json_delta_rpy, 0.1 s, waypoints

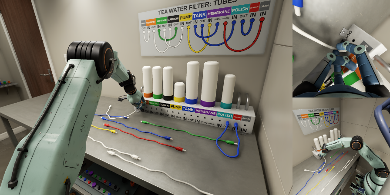R 650 234 49, 50 3 -86, 86 5 50, 22, tips 0 29 103, 10 -11 139, -8 -11 139. Base. Camera -52 -248 430, 80 49 -35, 50 -86 -6

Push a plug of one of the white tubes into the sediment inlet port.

{"arm": {"position": {"x": 17.5, "y": 1.0, "z": -0.6}, "rotation": {"roll": 0.3, "pitch": -5.7, "yaw": -1.0}, "grip": 0.08, "thumb": {"thumb_x": 0.0, "thumb_y": -0.6, "thumb_z": -0.3}, "index": {"index_x": -18.6, "index_y": 8.5, "index_z": -6.7}, "middle": {"middle_x": 16.8, "middle_y": 9.4, "middle_z": -5.7}}, "base": {"forward": 0.2, "left": -0.4, "turn_left": 0.0}}
